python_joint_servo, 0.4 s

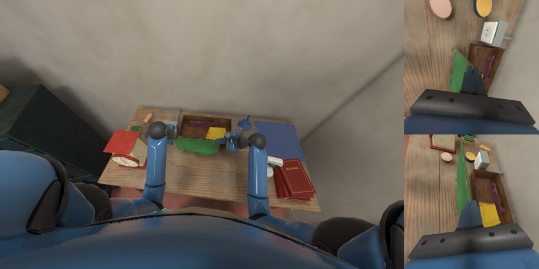R joints -5 1 119 40 -89 95, 490 -38 246, 34 67 -66, 89 0 46, 2. L joints 0 1 130 0 -104 -90, 489 215 248, 46 0 -89, 89 -1 46, 2. Torso joints 825. Base. Camera 101 8 879, 55 7 -83, 12 -99 0
right.servo_j([-0.085, 0.013, 2.082, 0.693, -1.561, 1.659])
right.gripper.move(0.002)
left.servo_j([0.002, 0.014, 2.270, 0.005, -1.809, -1.579])
left.gripper.move(0.002)
torso.move(0.825)
base.move(0.000, 0.000, 0.000)

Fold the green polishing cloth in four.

right.servo_j([-0.092, -0.073, 2.090, 0.691, -1.535, 1.645])
right.gripper.move(0.001)
left.servo_j([0.001, -0.082, 2.286, 0.002, -1.773, -1.581])
left.gripper.move(0.000)
